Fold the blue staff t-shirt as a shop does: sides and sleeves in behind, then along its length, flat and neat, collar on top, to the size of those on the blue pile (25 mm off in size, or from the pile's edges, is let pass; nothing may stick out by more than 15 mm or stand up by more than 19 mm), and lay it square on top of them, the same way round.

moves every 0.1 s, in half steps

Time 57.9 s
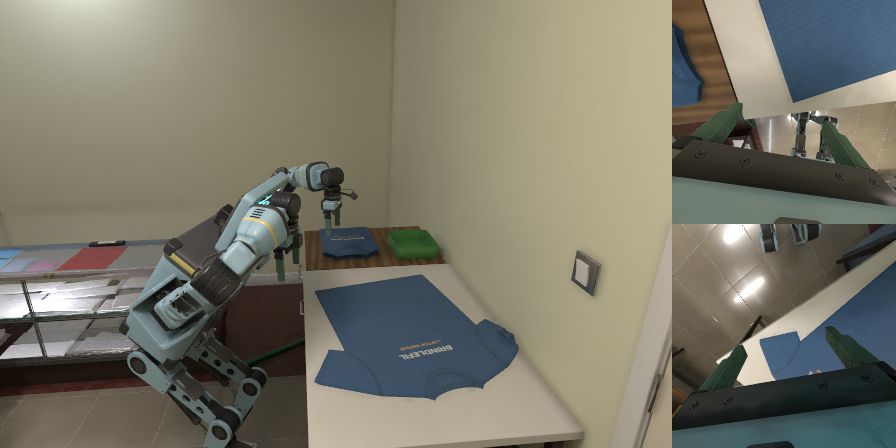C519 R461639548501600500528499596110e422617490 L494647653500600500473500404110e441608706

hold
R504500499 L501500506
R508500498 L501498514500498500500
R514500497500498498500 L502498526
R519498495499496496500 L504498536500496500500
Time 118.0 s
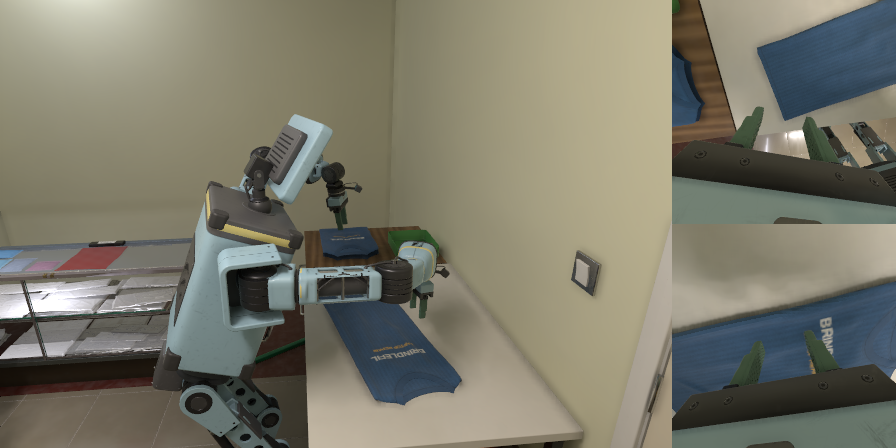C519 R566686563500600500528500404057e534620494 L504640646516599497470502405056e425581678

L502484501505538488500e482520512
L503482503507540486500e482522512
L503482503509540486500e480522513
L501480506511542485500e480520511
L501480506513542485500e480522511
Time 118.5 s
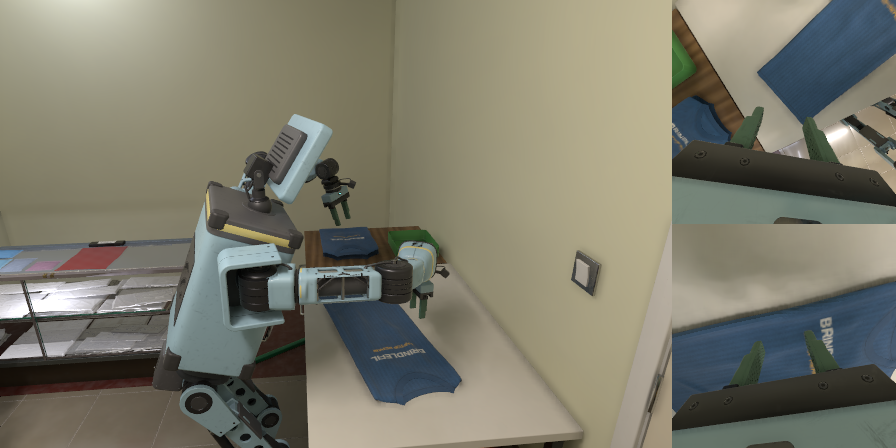C519 R566686563500600500528500404057e534620494 L504636647528596497438516423056e420586681

L501476506514542482500e478522509
L500476508516544482500e476524510
L498474511518546481500e475522508
L499472513521546483500e476526510
L499472513523544482500e478528509
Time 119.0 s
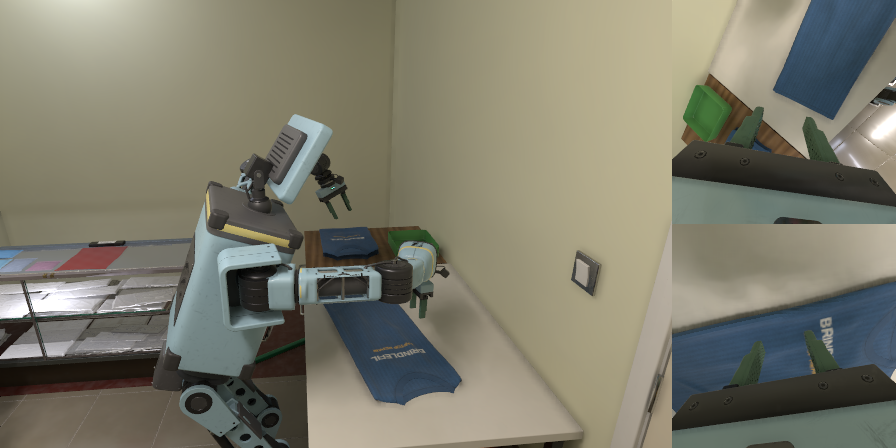C519 R566686563500600500528500404057e534620494 L504629649541591497418536455056e414592684

L497472515524544480500e475530508
L493468516528544479500e473530506
L492468518530544481500
L490466521534542480500
L489466523536540479500
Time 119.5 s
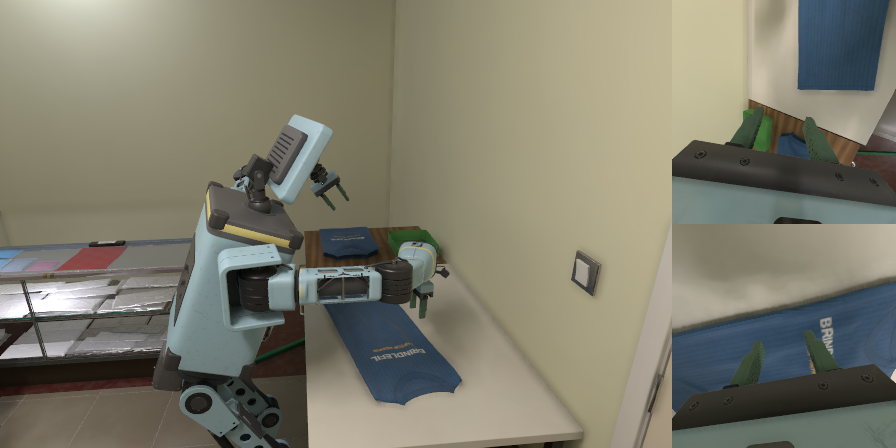C519 R566686563500600500528500404057e534621493 L502620654558581501419558508056e406600685

L488466526538540479500
L484466528541538480500
L477464534545534481500
L471466542545530481500
L462476550539520481500
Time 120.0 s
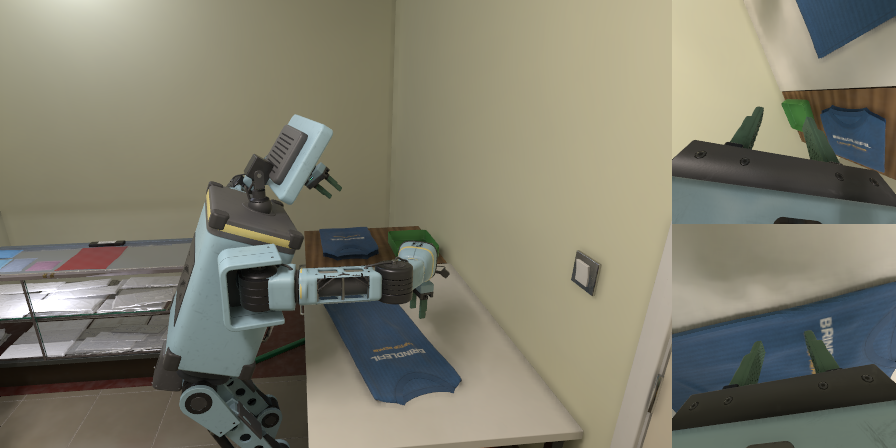C519 R566686563500600500528500404057e534621493 L497611662572569508438559551056e397611686

L462500550515502484500
L475524535482486492500
L491540514456476498500e490554494
R502500500 L502548500445472501500e507552496
L508548490443472503500e512544497
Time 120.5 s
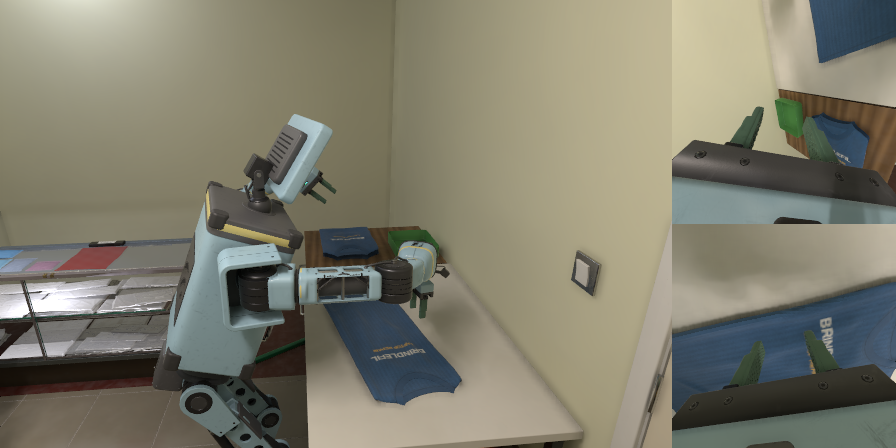C519 R566686563500600500528500404057e534620494 L492617669576564505437571531056e391628684

L510550483442472507500e516540498
L514546474442474507500e520538497
L517544467443476509500e528538497
L520542462445478511500e534538498
L523538458448478514500e539534499
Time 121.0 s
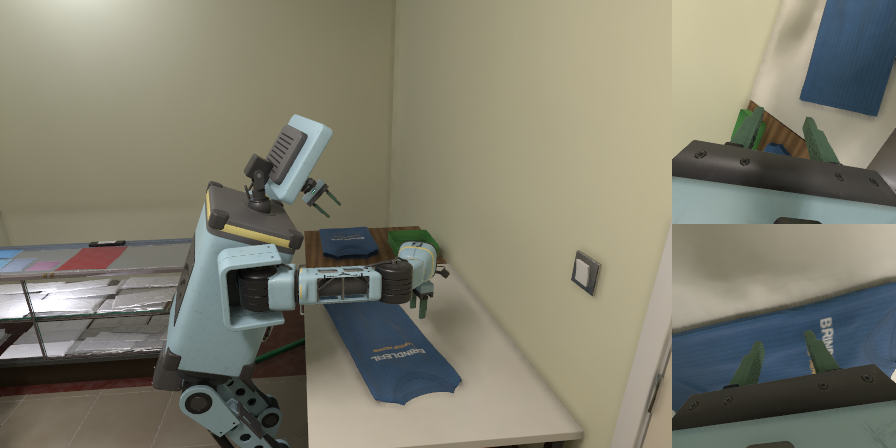C519 R566687563500600500528500404057e534621494 L497631660571569486430566472056e398639683

L525534451448480516500e541530499
L526530445451482518500e545526498
L525530439453484519500e547526497
L524524437456486521500e551522496
L523520433460486524500e554518495
